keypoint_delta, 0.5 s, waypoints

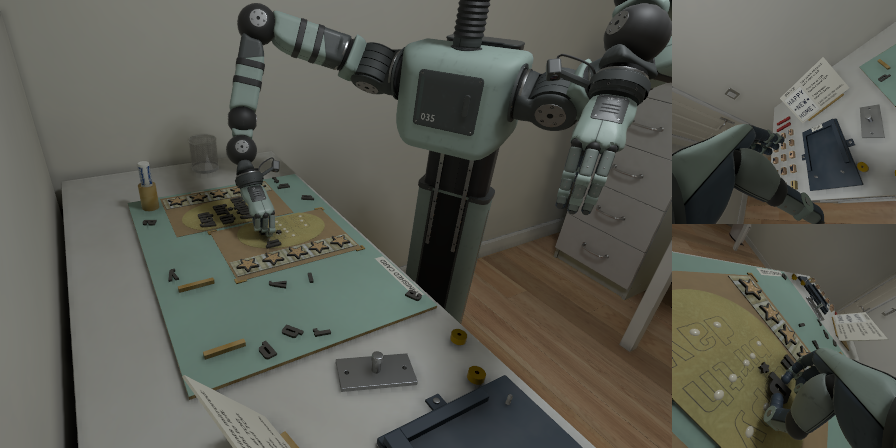R -141 566 912, 0 100 0, 49 0 -87, 8, tips 14 24 90, 15 53 92, 6 37 53, -9 36 47. L 315 237 523, 0 100 0, 52 0 85, 81, tips 13 10 103, 18 -89 104, 3 -89 105, -11 -90 102. Base. Camera 584, 2 50 86, 100 -5 0

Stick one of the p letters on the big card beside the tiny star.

R500505500504500493496500507t500506498i501494497m500500500r500500500 L500500500500500500500500500 B500500500
